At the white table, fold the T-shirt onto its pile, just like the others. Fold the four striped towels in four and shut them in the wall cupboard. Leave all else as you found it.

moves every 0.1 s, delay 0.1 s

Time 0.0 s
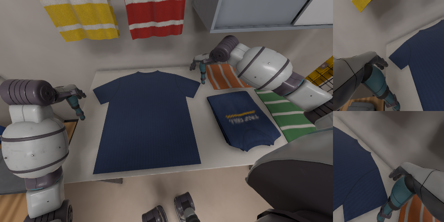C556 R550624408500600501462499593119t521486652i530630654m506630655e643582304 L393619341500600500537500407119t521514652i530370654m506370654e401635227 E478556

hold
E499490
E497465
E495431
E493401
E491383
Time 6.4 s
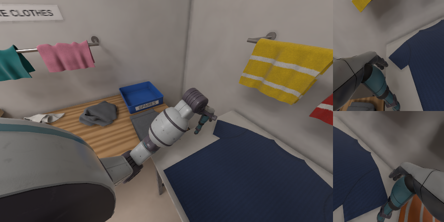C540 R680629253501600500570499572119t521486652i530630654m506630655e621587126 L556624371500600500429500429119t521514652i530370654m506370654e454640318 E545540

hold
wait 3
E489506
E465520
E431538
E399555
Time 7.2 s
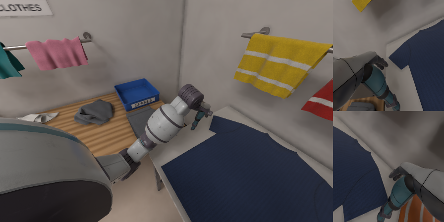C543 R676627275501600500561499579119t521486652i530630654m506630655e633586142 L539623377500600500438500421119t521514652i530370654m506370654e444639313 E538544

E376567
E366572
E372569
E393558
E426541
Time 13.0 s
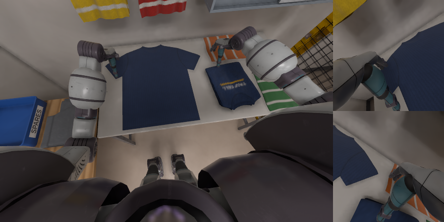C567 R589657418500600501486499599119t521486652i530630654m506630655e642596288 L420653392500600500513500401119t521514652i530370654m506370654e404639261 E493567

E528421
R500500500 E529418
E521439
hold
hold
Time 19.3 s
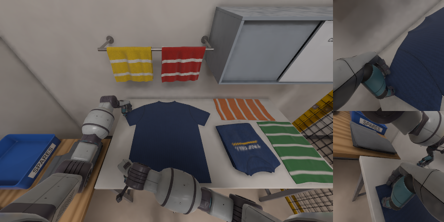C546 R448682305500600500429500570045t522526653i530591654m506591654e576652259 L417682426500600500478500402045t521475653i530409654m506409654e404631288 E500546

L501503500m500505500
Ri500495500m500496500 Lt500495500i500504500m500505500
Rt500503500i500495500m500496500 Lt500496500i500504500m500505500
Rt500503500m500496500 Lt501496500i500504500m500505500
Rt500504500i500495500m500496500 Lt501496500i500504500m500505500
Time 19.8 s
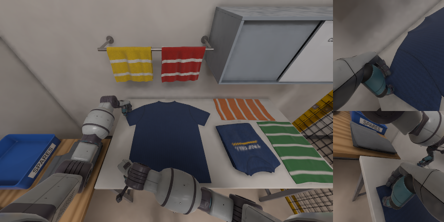C546 R448682305500600500429500570035t521529653i530584654m506584654e576652259 L418682426500600500478500402032t521469653i529415654m506417654e404632288 E500546

Ri500495500m500496500 Lt501495500i500504500m500505500
Rt500504500i500495500m500496500 Lt500495500i500504500m500505500
Rt500504500i500495500m500496500 Lt500495500i500504500m500505500
Rt500505500i500495500m500496500 Lt500495500i500504500m500505500
Rt501505500i500495500m500496500 Lt500495500i500504500m500505500
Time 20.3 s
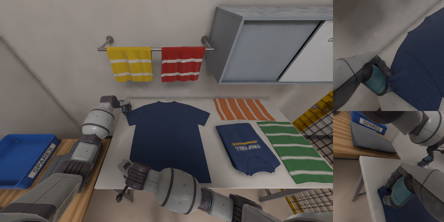C546 R448682305500600500429500570024t521533653i530576655m506579654e576652259 L418682426500600500478500402019t521463653i529421654m506425654e404632288 E500546

Rt501505500i500495500m500496500 Lt500495500i500504500m500505500
Rt501505500i500495500m500496500 Lt500495500i500505500m500505500
Rt500505500i500494500m500495500 Lt500494500i500505500m500505500
Rt500505500i500494500m500495500 Lt500494500i500505500m500505500
Rt500505500i500494500m500495500 Lt501494500i500505500m500505500
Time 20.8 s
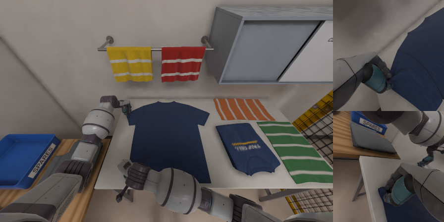C546 R448682305500600500429500570011t521539653i529568655m506572654e576652259 L418682426500600500478500402005t521456654i529428655m506433655e404632288 E500546

Rt500506500i500494500m500495500 Lt501494500i500505500m500505500
Rt501506500i500494499m500495500 Lt500493500i500505500m500505500
Rt501506500m500495500 Lt500497499i500506500
Rt501507500m500494500 Li500507500
Rt501502499m500494499 Lt501492498i500507499
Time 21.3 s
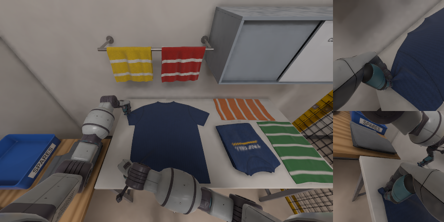C546 R448682305500600500429500570000t521545654i530564655m506564655e576652259 L418682426500600500478500402000t521454654i529434656m506438656e404631288 E500546

Rt501508498i500494498m500498499 Lt502479494i500511495m500507497
Rt502520493i499486495m500495497 Lt503467487i499518491m501510494
Rt504532488i499479491m501492495 Lt504461484i499523489m501513493
Rt505536485i498475489m501491495 Lt504463484
Lt505464484
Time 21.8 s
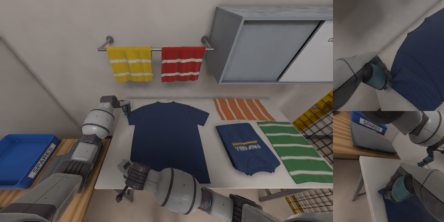C546 R448682305500600500429500570000t520546654i529563655m506562654e576652259 L418682426500600500478500402000t521450654i528432656m504439655e404632288 E500546

hold
hold
hold
hold
hold
hold
hold
hold
Rt506535485
hold
hold
hold
L499504500
hold
hold
hold
hold
hold
hold
hold
hold
hold
hold
hold
hold
hold
hold
hold
hold
hold
Ri497479490
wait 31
R500501500499501501500 L500500500501500501500
R501498500499502501500e503500500 L502495500501499502500
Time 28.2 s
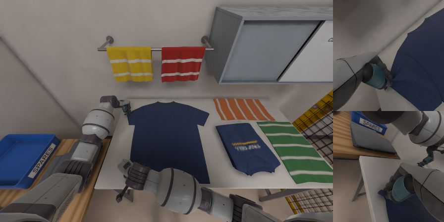C546 R448682305499600500429500571000t518547653i530560654m506563654e576652259 L418682426500600501478501402000t520449654i529433656m504439655e404632287 E500546

R503494500499503502500 L506486500503498503500
R504489500498504504500 L511478500504498504500
R505488499498505504500 L514477498504498505500
R506487499498505504500 L515477498505497505500
R506489500498505504500 L517480499505497504500
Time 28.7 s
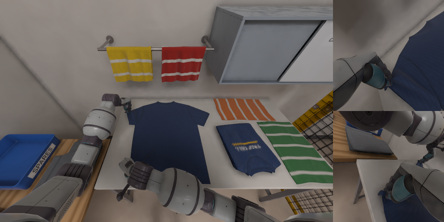C546 R450677304494600498434498575000t518547653i530560654m506563654e579652256 L422672426494600507482506402000t520449654i529433656m504439655e405634285 E500546

R507489500498505504500 L519482499504497504500
R508491500498505504500 L521482500503497505500
R508491500498505504500 L522482500504497505500
R509492500498505504500 L524484499504497504500
R509492499498505504500 L524487499503497504500m503511494
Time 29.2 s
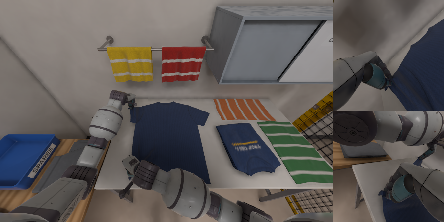C546 R454671305486599495442496581000t518547653i530560654m506563654e583652251 L433662426485598515487513402000t520449654i529433656m504439655e411637284 E500546

R509493499498505504500 L525487500502497504500
R509494500498504503500 L526487500502497504500
R510495500498504503500 L527490500502497504500
R510495500498505504500 L527492499502497504500
R510496500498505504500e511498492 L527493500501497504500
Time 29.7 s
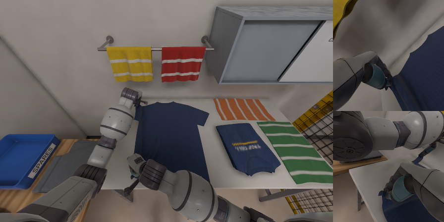C546 R459667304478597493450495586000t518547653i530560654m506563654e587652246 L448655425477596518492517402000t520449654i529433656m504439655e421639286 E500546

R510496499499504503500 L528494500501497504500e512497509
R510497500499504503500 L527496500501497503500e503494511
R509498500498504503500 L525498500501497503500e505495509
R506499500498503503500 L519498500e506496508
R504499500499502502500 L513498500500499502500e502496506
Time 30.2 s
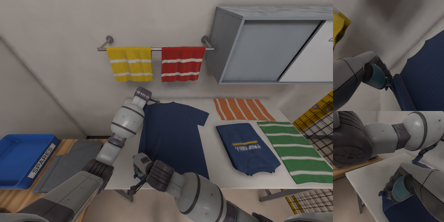C546 R464666304472596492456495590000t518547653i530560654m506563654e592651242 L460652426471594519496518402000t520449654i529433656m504439655e426637291 E500546

R502501499 Le499498504
L501501500
R500500500
hold
hold
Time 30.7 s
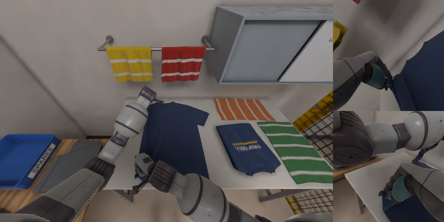C546 R464665304471595492457495590000t518547653i530560654m506563654e593651241 L462652425469593518496518402000t520449654i529433656m504439655e426636292 E500546

hold
L500501500
R500501499 L500501500
hold
hold
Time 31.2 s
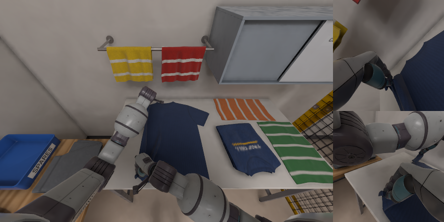C546 R464666304471595492457495590000t518547653i530560654m506563654e593651241 L463652425469593518496518402000t520449654i529432656m504439655e426636292 E500546

hold
hold
hold
hold
hold
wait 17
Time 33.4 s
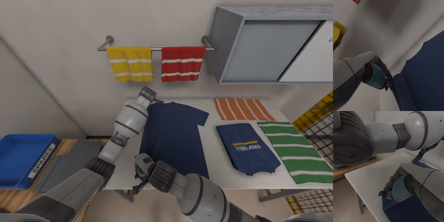C546 R464666304471595492457495590000t518547653i530560654m506563654e593651241 L462652425469593518496518402000t520449654i529432656m504439655e425636292 E500546

hold
hold
hold
hold
hold
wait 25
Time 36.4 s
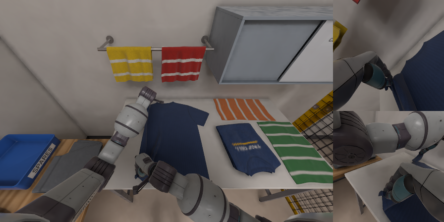C546 R464666304471595492457495590000t518547653i530560654m506563654e593651241 L462652425469593518496518402000t520449654i529432656m504439655e425636292 E500546

hold
hold
hold
hold
hold
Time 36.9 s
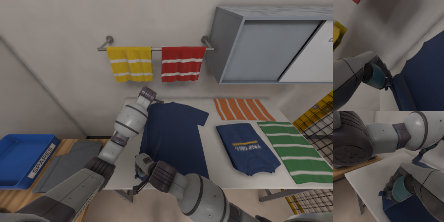C546 R464666304471595492457495590000t518547653i530560654m506563654e593651241 L462652425469593518496518402000t520449654i529432656m504439655e425636292 E500546

hold
hold
R501500500 L502496500502499500500
R502500500499501501500 L505492501505499501500
R504500499497502502500 L509487502509498502500
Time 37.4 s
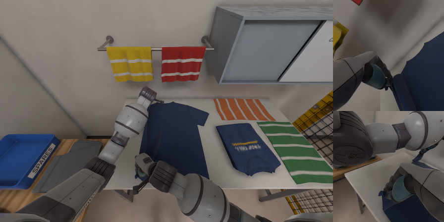C546 R465666304470595491458495590000t518547653i530560654m506563654e593651240 L463650426469593521497521402000t520449654i529432656m504439655e426637291 E500546

R505500498496503502500 L512483502512497503500e497500499
R506500498496503503500 L516484501514496504500e492498500
R507501499496503503500 L518489501514496504500e499500499
R509502499496504503500 L522498501509497503500e506498504
R510502500497505504500 L525502501503497503500e508493513
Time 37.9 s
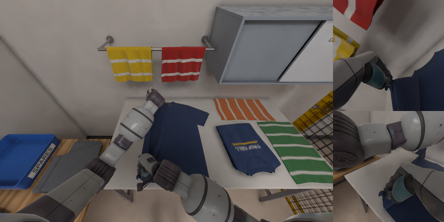C546 R469666303464592486464500593000t518547653i530560654m506563654e597651237 L473644427461584538501542409000t520449654i529432656m504439655e426636292 E500546

R511502500498505504500 L527506502499496504500e517492516
R511504499498505504500 L529511501497496504500e527495513
R511505500499505505500 L530511501497496504500e531496511
R511505500499505505500 L529512501496496503500
R510505499499505504500 L527515500495496503500
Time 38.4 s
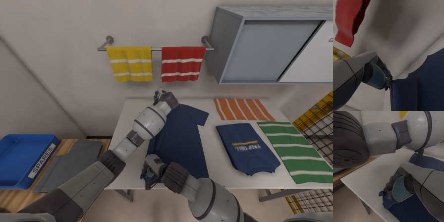C546 R473668303456589487472500596000t518547653i530560654m506563654e602649228 L487649427454583531505538408000t520449654i529433656m504439655e439633298 E500546

R509505500499505504500 L525514501494496503500
R508506499499505504500 L523518501493497503500
R508506499499505503500 L522519501492497503500
R508506500499505503500 L521521501492497502500e524487513
R507507499499505504500 L520522501492497502500e517482518
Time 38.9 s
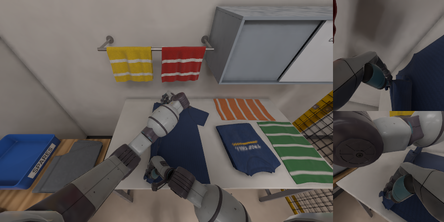C546 R478671303448585490482500598000t518547653i530560654m506563654e606647220 L500660427447583516510524404000t520449654i529432656m504439655e455628304 E500546

R507507500500505504500 L517523501492497502500e514479520
R506508499500504503500 L516524501490497502500e517478519
R505508499500504502500 L514523501490498502500e519478518
R504509499499504502500 L512523500490498501500e519479515
R503506500500504502500 L508516500493498500500e514483512
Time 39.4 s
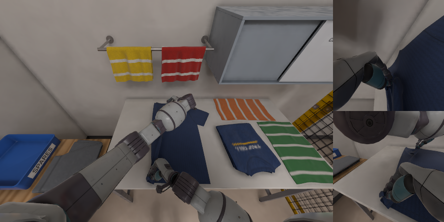C546 R481675303444582493488500599000t518547653i530560654m506563654e607646212 L506672427443582500514509401000t520449654i529432656m504439655e465617314 E500546

R502504500 L505510501496499500500e509489508
R500503499500501500500 L502505500498500499500e503495503
L500502500499500499500e500499501
hold
hold
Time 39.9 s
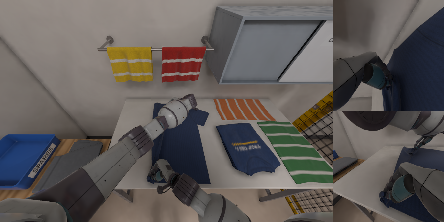C546 R481676303443582495491500600000t518547653i530560654m506563654e607646210 L508675427443582496515505401000t520449654i529433656m504439655e468614316 E500546

L500499500
hold
R500500500
hold
hold
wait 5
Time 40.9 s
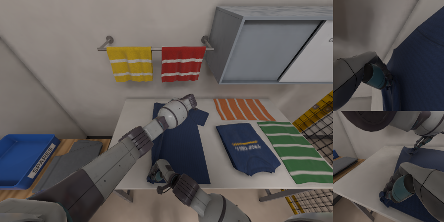C546 R481676303443582495491500600000t518547653i530560654m506563654e607646210 L508675427443582496515505401000t520449654i529433656m504439655e467614316 E500546

hold
hold
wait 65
R500498500 L498495501502500500500
R499496500500499499500 L496489501504501499500e483501502
R497494500500497498500 L491482500506502499500e469502503
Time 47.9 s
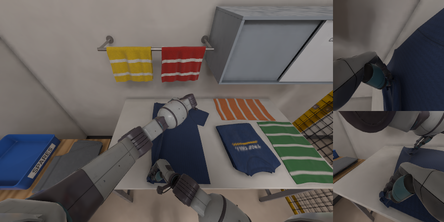C546 R481675303443582495490500600000t518547653i530560654m506563654e606646211 L507672427444583499514508401000t520449654i529433656m504440655e464614316 E500546

R495492500500496498500 L486476499508502498500e463505500
R494491500500495498500 L482474498510502498500e461509496
R494490501500495497500 L480472499510503498500
R492490501500495496500 L478474499509503497500
R490490500501495496500 L476473500509503497500
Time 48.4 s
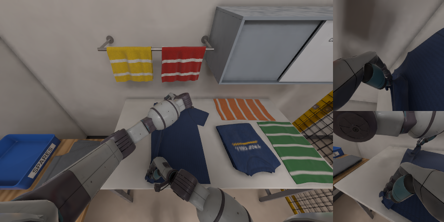C546 R478670303448585490482500598000t518547653i530560654m506563654e606647219 L498659427448584516509525404000t520449654i529433656m504440655e443618314 E500546

R488491500501495496500 L474475500509503497500
R487493500500495496500 L472479499508503497500
R487494500501494495500 L470482499507504496500
R488495501502494495500 L469485499506504496500
R486496500501494495500 L467489499505504495500
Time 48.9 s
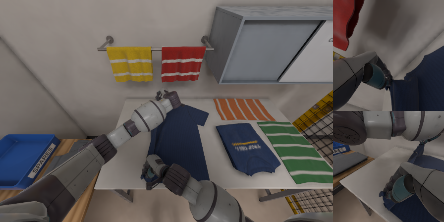C546 R472667303457589488472499596000t518547653i530560654m506563654e600650229 L483647427455584532505538407000t520449654i529433656m504440655e422621309 E500546

R486496500501493494500e488504524 L465490499504505494500
R485497500502493494500e488503525 L464492499503505494500
R485498500502493495500 L463494499503505494500
R486499500502493495500 L464497499502505494500
R487499500502493494500 L464499500500505495500
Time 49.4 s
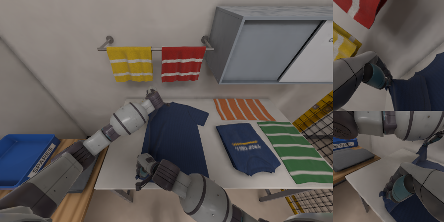C546 R465666303468594486460500591000t518547653i530560654m506564654e593651240 L465644427468586540501543410000t520449654i529433656m504440655e401621299 E500546

R487501500502494494500 L465503500498505496500
R488503500502494495500 L465507500496506496500
R488504500503493495500 L465511500495506495500e468489486
R488505500503493495500 L466512500496506495500e469487487
R489506500503494495500 L467514499495505496500
